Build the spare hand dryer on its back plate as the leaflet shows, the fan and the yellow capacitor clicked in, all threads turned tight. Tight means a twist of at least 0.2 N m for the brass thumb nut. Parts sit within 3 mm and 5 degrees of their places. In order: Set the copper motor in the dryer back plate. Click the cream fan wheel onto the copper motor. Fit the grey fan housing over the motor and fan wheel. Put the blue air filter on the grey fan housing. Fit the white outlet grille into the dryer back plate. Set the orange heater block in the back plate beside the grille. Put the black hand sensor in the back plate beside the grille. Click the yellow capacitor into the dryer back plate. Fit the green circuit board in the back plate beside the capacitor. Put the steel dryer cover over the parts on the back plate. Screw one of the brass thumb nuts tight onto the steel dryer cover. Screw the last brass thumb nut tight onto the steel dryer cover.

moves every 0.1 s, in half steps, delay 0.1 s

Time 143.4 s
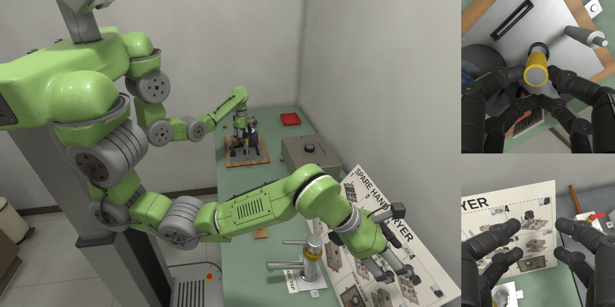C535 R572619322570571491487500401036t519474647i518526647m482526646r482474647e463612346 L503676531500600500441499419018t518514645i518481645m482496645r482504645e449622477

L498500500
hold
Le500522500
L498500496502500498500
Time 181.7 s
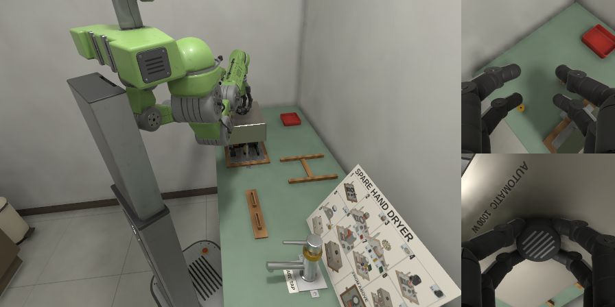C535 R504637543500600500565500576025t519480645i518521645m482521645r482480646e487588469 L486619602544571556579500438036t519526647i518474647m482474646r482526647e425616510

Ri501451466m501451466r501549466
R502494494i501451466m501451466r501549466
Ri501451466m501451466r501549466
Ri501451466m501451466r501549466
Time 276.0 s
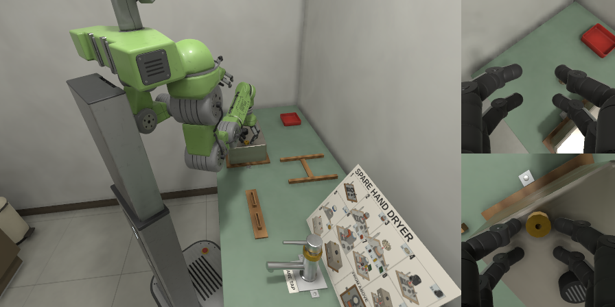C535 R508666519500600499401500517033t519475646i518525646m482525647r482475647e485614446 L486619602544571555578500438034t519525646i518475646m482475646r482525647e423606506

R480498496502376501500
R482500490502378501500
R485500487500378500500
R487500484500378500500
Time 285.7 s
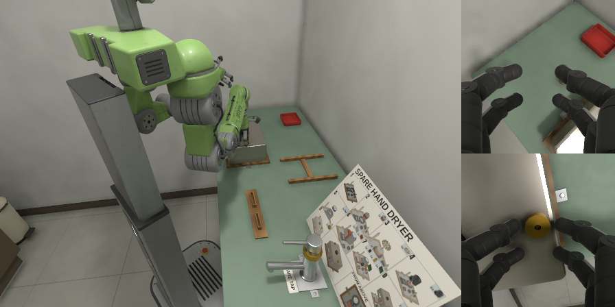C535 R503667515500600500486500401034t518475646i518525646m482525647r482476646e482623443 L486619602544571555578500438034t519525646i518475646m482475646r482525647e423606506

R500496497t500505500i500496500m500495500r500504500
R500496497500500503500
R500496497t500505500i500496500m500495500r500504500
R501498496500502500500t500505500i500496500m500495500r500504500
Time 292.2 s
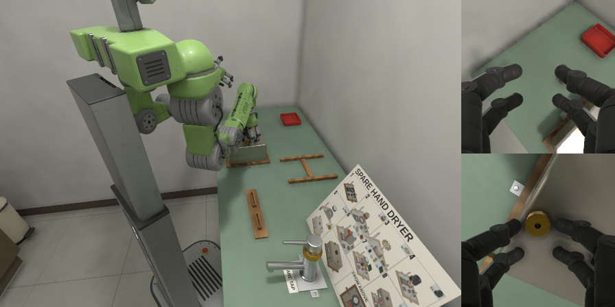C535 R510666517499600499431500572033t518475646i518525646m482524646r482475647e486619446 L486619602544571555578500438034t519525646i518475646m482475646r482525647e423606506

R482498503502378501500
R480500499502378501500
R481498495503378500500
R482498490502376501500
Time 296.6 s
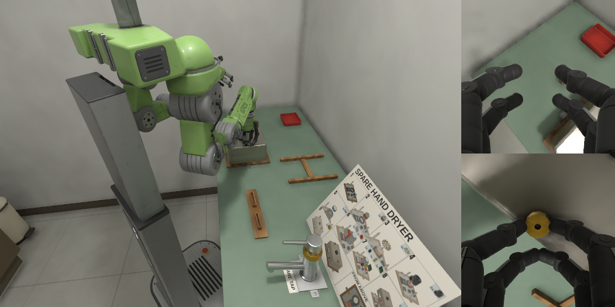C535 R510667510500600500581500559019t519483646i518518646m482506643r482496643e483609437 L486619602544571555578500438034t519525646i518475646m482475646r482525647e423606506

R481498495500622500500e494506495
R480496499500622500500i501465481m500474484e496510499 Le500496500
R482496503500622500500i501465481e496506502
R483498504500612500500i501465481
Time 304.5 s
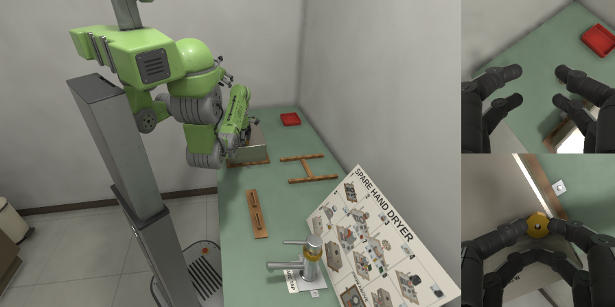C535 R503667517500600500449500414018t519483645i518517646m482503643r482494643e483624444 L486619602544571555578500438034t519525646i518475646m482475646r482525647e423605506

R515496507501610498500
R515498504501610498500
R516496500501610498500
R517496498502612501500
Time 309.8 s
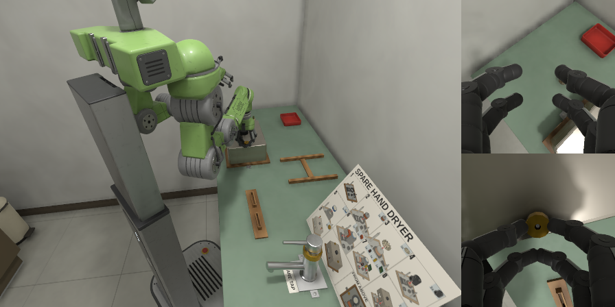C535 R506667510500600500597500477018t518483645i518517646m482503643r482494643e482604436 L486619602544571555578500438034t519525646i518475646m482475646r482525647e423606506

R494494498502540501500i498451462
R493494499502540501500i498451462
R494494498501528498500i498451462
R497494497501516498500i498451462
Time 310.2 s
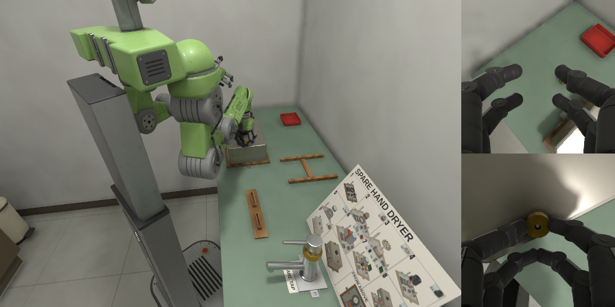C535 R505667510500600500590500456018t517483645i518517646m482503643r482494643e482603436 L486619602544571555578500438034t519525646i518475646m482475646r482525647e423606506

Ri498451462
Ri498451462
Ri498451462
Ri498451462
Rt502527486i498459475m500468477r500532478
Rt501510496i499484494m500488494r500512494
Rt500499500i500500501m500500501r500500501
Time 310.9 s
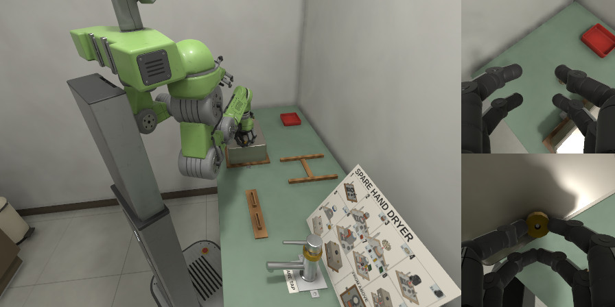C535 R505667510500600500588500453018t517483646i518517646m482503643r482494643e482603436 L486619602544571555578500438034t519525646i518475646m482475646r482525647e423606506

Rt500499500i500501500m500501500r500499500
Rt500499499i500501499m500501499r500499499
Rt500499500i500501499m500501499r500499499
Rt500495500i500504499m500507500r500493500
R500500497t501493501i500506500m500516502r500488502
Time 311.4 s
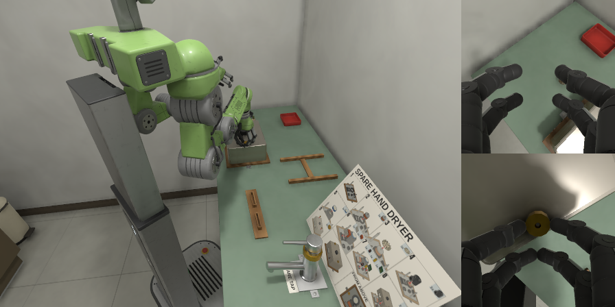C535 R505666510500600500588500452025t517480646i518521646m482506643r482491643e482603436 L486619602544571555578500438034t519525646i518475646m482475646r482525647e423606506

Ri500505500m500516503r500487503
Rt501499500i500502500m500512502
Rr500495501
Rt500501500
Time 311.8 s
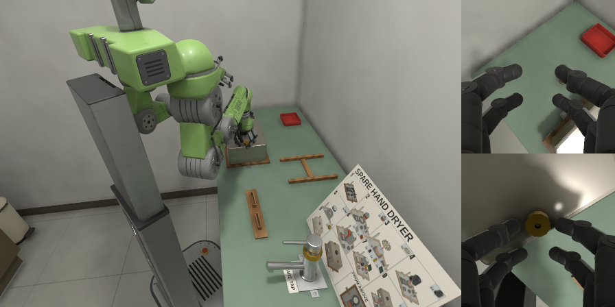C535 R505666510500600500588500452035t518474646i518526646m482522646r482478646e482603436 L486619602544571555578500438034t519525646i518475646m482475646r482525647e423606506

Rm500502500r500498500
hold
R500498497
R500492497
R500482497
R500470497
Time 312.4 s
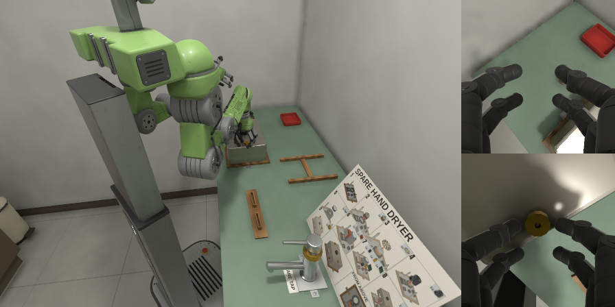C535 R505665510500600500588500452035t518475646i518526646m482525646r482475646e482602436 L486619602544571555578500438034t519525646i518475646m482475646r482525647e423606506

R500462497
R500462497
R500466497
R500478497
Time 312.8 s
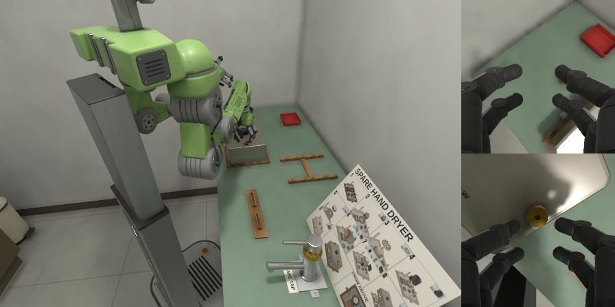C535 R505658510500600501588500452035t518475646i518526646m482525646r482475646e482602436 L486619602544571555578500438034t519525646i518475646m482475646r482525647e423606506

hold
R500498497
hold
R501496496
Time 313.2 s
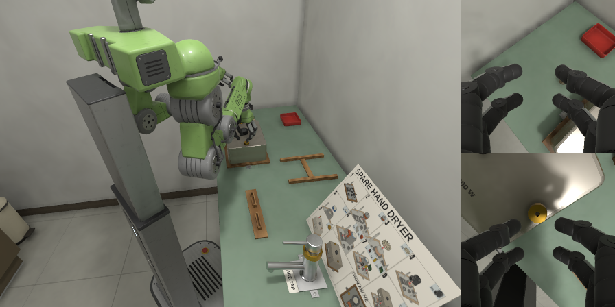C535 R505656510500600500588500452035t518475646i518526646m482525646r482475646e482602437 L486619602544571555578500438034t519525646i518475646m482475646r482525647e423606506

R508486491501502498500
R519474487504504498500
R536470478514508493500
R554474467521512487500
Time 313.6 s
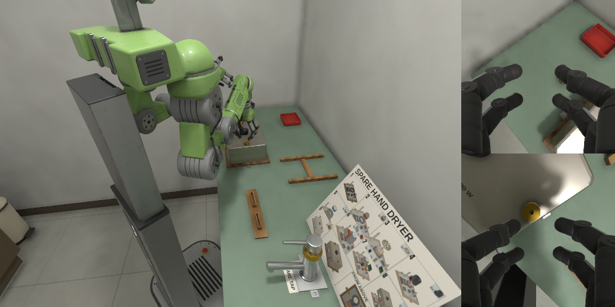C535 R508653509501600503587500450035t518475646i518526646m482525646r482475646e482602436 L486619602544571555578500438034t519525646i518475646m482475646r482525647e423606506

R564478457530518483500
R570478454538522479500
R576476452541526479500
R583472450539530481500
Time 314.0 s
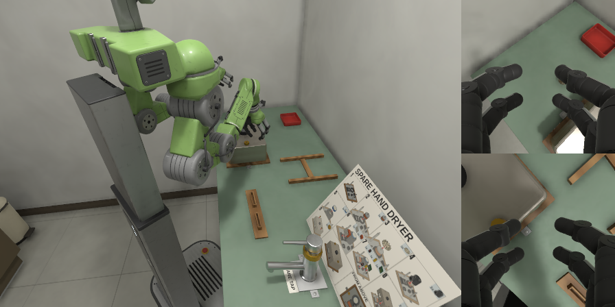C535 R522648501516596525579503439035t518475646i518526646m482525646r482475646e480610422 L486619602544571555578500438034t519525646i518475646m482475646r482525647e423606506

R589468449526534485500
R592468452510534490500
R588468456506532492500
R583472457510528490500
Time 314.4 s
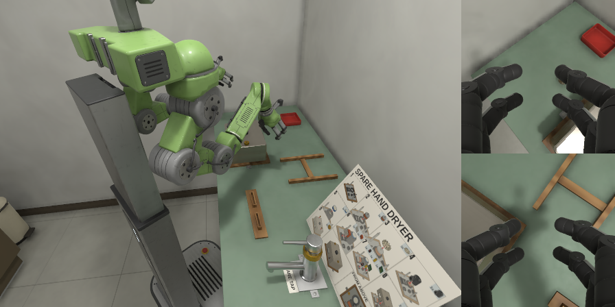C535 R541642491531589534563508423035t518475646i518526646m482525646r482475646e477614413 L486619602544571555578500438034t519525646i518475646m482475646r482525647e423606506

R572476461513522490500
R558480465514516493500
R545482470511512493500
R535488477507508495500
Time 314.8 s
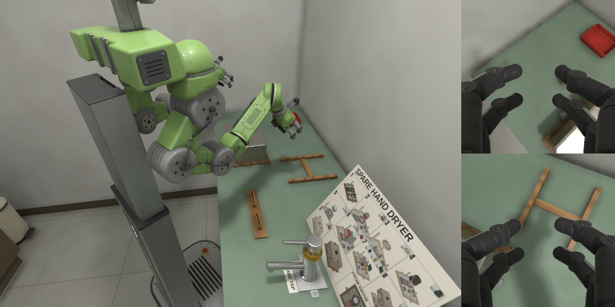C535 R557637483541583537551513415035t518475646i518526646m482525646r482475646e479615412 L486619602544571555578500438034t519525646i518475646m482475646r482525647e423606506

R520492488
Re520548514
Re516550516
hold
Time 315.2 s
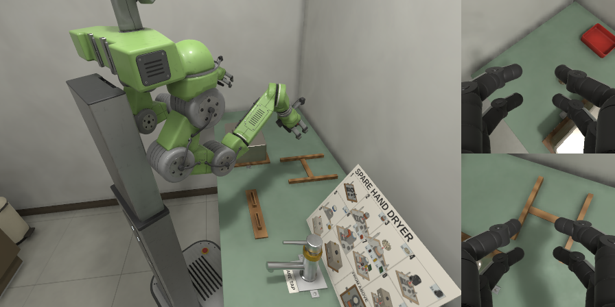C535 R560636482543582537550513414035t518475646i518526646m482525646r482475646e480615412 L486619602544571555578500438034t519525646i518475646m482475646r482525647e423606506

hold
hold
R498502499
R497502500
Re514550514
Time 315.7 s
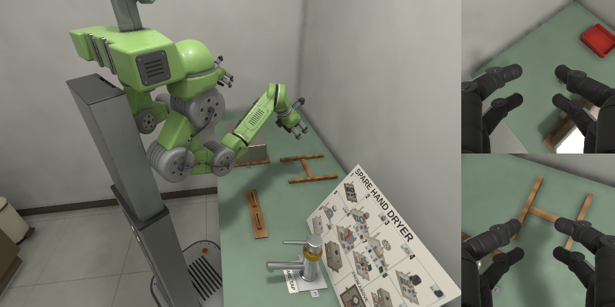C535 R560636482543582537550513414035t518475646i518526646m482525646r482475646e479615412 L486619602544571555578500438034t519525646i518475646m482475646r482525647e423606506

R498500499
hold
hold
hold
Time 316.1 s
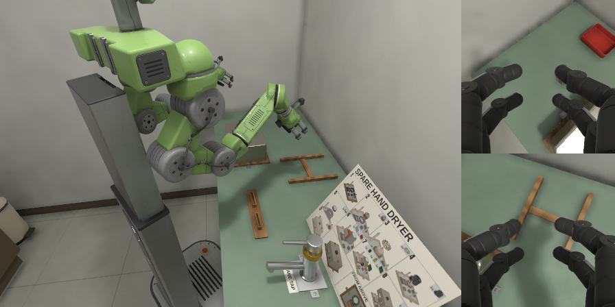C535 R560636482543582537550513414035t518475646i518526646m482525646r482475646e479615412 L486619602544571555578500438034t519525646i518475646m482475646r482525647e423606506

hold
hold
hold
hold
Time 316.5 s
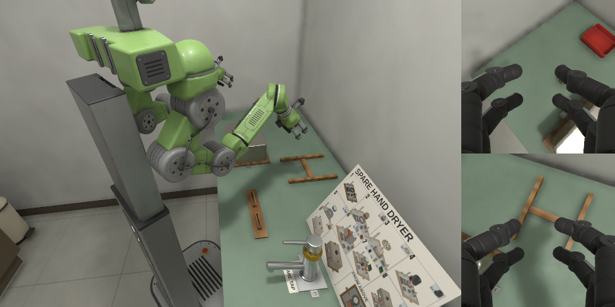C535 R560636482543582537550513414035t518475646i518526646m482525646r482475646e479615412 L486619602544571555578500438034t519525646i518475646m482475646r482525647e423606506

done
